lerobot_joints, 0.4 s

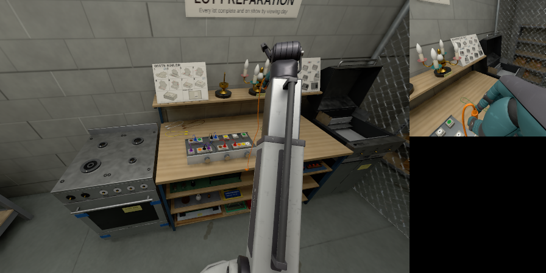R joints 26 132 146 -9 -81 59, 626 -279 601, 59 13 -80, 25 -97 2, 0, tips 16 41 121, 16 63 122, 7 33 70, -8 29 65, -17 31 56. Torso joints 692. Base. Camera 37 150 825, 77 -18 -61, -23 -97 0
{"j1.pos": 25.6, "j2.pos": 131.8, "j3.pos": 146.1, "j4.pos": -9.4, "j5.pos": -81.3, "j6.pos": 59.3, "grip.pos": 0, "thumb_x.pos": 16.5, "thumb_y.pos": 40.9, "thumb_z.pos": 121.4, "index_x.pos": 15.8, "index_y.pos": 62.8, "index_z.pos": 122.2, "middle_x.pos": 6.6, "middle_y.pos": 32.7, "middle_z.pos": 70.4, "ring_x.pos": -7.9, "ring_y.pos": 28.6, "ring_z.pos": 64.5, "little_x.pos": -16.6, "little_y.pos": 30.5, "little_z.pos": 56.2, "t1.pos": 692.4, "forward.pos": 0.0, "left.pos": 0.0, "turn_left.pos": 0.0}

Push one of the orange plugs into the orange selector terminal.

{"j1.pos": 25.8, "j2.pos": 131.0, "j3.pos": 140.7, "j4.pos": -8.6, "j5.pos": -82.1, "j6.pos": 57.2, "grip.pos": 0, "thumb_x.pos": 16.5, "thumb_y.pos": 51.9, "thumb_z.pos": 117.4, "index_x.pos": 17.3, "index_y.pos": 52.1, "index_z.pos": 119.6, "middle_x.pos": 6.5, "middle_y.pos": 32.4, "middle_z.pos": 70.7, "ring_x.pos": -8.6, "ring_y.pos": 29.1, "ring_z.pos": 63.4, "little_x.pos": -15.7, "little_y.pos": 30.7, "little_z.pos": 57.8, "t1.pos": 692.4, "forward.pos": 0.0, "left.pos": 0.0, "turn_left.pos": 0.0}
